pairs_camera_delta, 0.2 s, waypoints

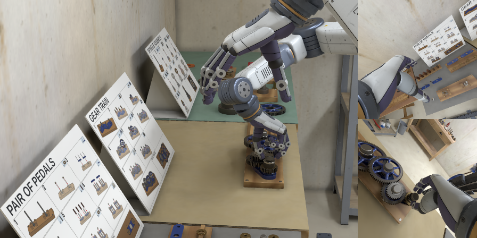R 251 97 1638, 3 95 32, 98 -9 18, 29, tips 14 25 124, 24 69 125, 7 68 125, -10 40 66, -21 39 59. L 106 -39 918, 2 94 33, 99 2 -13, 96, tips 15 12 123, 21 -106 124, 4 -106 125, -13 -107 122, -28 -104 102. Base. Camera 727, -2 -94 -33

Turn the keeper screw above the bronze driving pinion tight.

R: position x=+0 y=+1 z=+1 rotation rx=+0.5 ry=-0.7 rz=+0.1 grip=+1 thumb thumb_x=+0 thumb_y=+0 thumb_z=+0 index index_x=+0 index_y=+0 index_z=+0 middle middle_x=+0 middle_y=-1 middle_z=+0 ring ring_x=+0 ring_y=-1 ring_z=+0 little little_x=+0 little_y=+0 little_z=+0 | L: position x=+0 y=+0 z=+1 | base forward=+0 left=+0 turn_left=+0.0
